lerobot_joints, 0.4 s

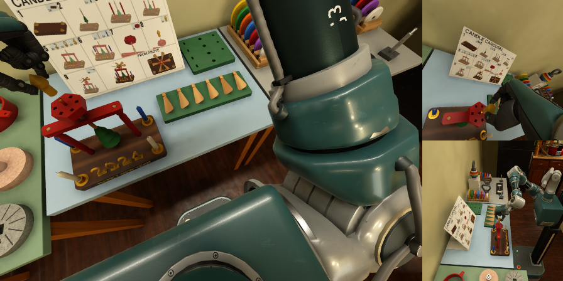R joints 131 -5 -96 92 99 -100 121, 424 168 1111, 0 0 -100, 87 -49 0, 8, tips 15 30 124, 15 64 125, 6 44 70, -10 41 62, -21 40 56. Torso joints 627. Base. Camera 108 -24 1326, 38 -17 -91, -40 -92 0
{"j1.pos": 130.6, "j2.pos": -5.5, "j3.pos": -95.9, "j4.pos": 92.0, "j5.pos": 98.9, "j6.pos": -100.0, "j7.pos": 120.8, "grip.pos": 9, "thumb_x.pos": 15.0, "thumb_y.pos": 30.4, "thumb_z.pos": 124.3, "index_x.pos": 15.1, "index_y.pos": 64.0, "index_z.pos": 125.2, "middle_x.pos": 6.4, "middle_y.pos": 43.6, "middle_z.pos": 69.6, "ring_x.pos": -9.8, "ring_y.pos": 41.1, "ring_z.pos": 61.8, "little_x.pos": -21.4, "little_y.pos": 40.0, "little_z.pos": 56.1, "t1.pos": 627.4, "forward.pos": 0.0, "left.pos": 0.0, "turn_left.pos": 0.0}

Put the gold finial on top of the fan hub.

{"j1.pos": 129.5, "j2.pos": -6.4, "j3.pos": -96.7, "j4.pos": 92.2, "j5.pos": 98.3, "j6.pos": -99.6, "j7.pos": 121.7, "grip.pos": 0, "thumb_x.pos": 15.2, "thumb_y.pos": 34.8, "thumb_z.pos": 123.3, "index_x.pos": 15.2, "index_y.pos": 60.0, "index_z.pos": 124.3, "middle_x.pos": 6.3, "middle_y.pos": 43.6, "middle_z.pos": 69.4, "ring_x.pos": -9.8, "ring_y.pos": 41.2, "ring_z.pos": 61.6, "little_x.pos": -21.0, "little_y.pos": 39.5, "little_z.pos": 56.6, "t1.pos": 627.4, "forward.pos": -0.1, "left.pos": 0.0, "turn_left.pos": 0.0}
